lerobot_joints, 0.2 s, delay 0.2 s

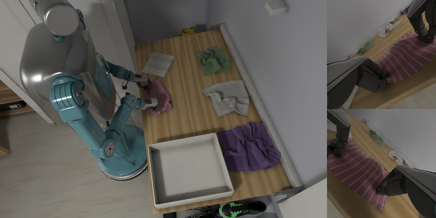R joints 7 22 -59 108 -20 -65 62, 335 -47 796, 8 6 -99, 99 13 9, 0, tips 13 44 125, 17 52 126, 3 48 125. L joints -13 21 -41 116 -29 -62 60, 307 125 793, 10 -4 -99, -99 -10 -9, 0, tips 16 -44 122, 22 -57 125, 4 -55 124. Torso joints 391. Base. Camera 372 -790 1915, 1 55 -84, 98 -18 -11
{"right_j1.pos": 7.4, "right_j2.pos": 21.7, "right_j3.pos": -59.3, "right_j4.pos": 108.2, "right_j5.pos": -20.4, "right_j6.pos": -65.1, "right_j7.pos": 61.7, "right_grip.pos": 0, "right_thumb_x.pos": 12.9, "right_thumb_y.pos": 44.3, "right_thumb_z.pos": 124.9, "right_index_x.pos": 16.9, "right_index_y.pos": 52.1, "right_index_z.pos": 125.7, "right_middle_x.pos": 3.3, "right_middle_y.pos": 48.3, "right_middle_z.pos": 125.0, "left_j1.pos": -12.5, "left_j2.pos": 21.2, "left_j3.pos": -40.6, "left_j4.pos": 115.6, "left_j5.pos": -29.5, "left_j6.pos": -62.1, "left_j7.pos": 60.4, "left_grip.pos": 0, "left_thumb_x.pos": 16.1, "left_thumb_y.pos": -44.1, "left_thumb_z.pos": 121.7, "left_index_x.pos": 21.7, "left_index_y.pos": -57.2, "left_index_z.pos": 124.7, "left_middle_x.pos": 4.2, "left_middle_y.pos": -55.4, "left_middle_z.pos": 123.6, "t1.pos": 390.6, "forward.pos": 0.0, "left.pos": 0.0, "turn_left.pos": 0.0}

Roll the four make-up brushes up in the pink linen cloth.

{"right_j1.pos": 7.3, "right_j2.pos": 21.7, "right_j3.pos": -59.3, "right_j4.pos": 107.7, "right_j5.pos": -20.7, "right_j6.pos": -64.8, "right_j7.pos": 61.9, "right_grip.pos": 0, "right_thumb_x.pos": 17.7, "right_thumb_y.pos": 66.8, "right_thumb_z.pos": 116.3, "right_index_x.pos": 19.9, "right_index_y.pos": 35.5, "right_index_z.pos": 118.9, "right_middle_x.pos": 4.3, "right_middle_y.pos": 42.2, "right_middle_z.pos": 121.7, "left_j1.pos": -12.5, "left_j2.pos": 21.2, "left_j3.pos": -40.6, "left_j4.pos": 115.3, "left_j5.pos": -29.5, "left_j6.pos": -61.9, "left_j7.pos": 60.5, "left_grip.pos": 0, "left_thumb_x.pos": 17.1, "left_thumb_y.pos": -54.8, "left_thumb_z.pos": 117.4, "left_index_x.pos": 20.6, "left_index_y.pos": -46.0, "left_index_z.pos": 120.4, "left_middle_x.pos": 4.3, "left_middle_y.pos": -52.9, "left_middle_z.pos": 122.6, "t1.pos": 390.5, "forward.pos": 0.0, "left.pos": 0.0, "turn_left.pos": 0.0}
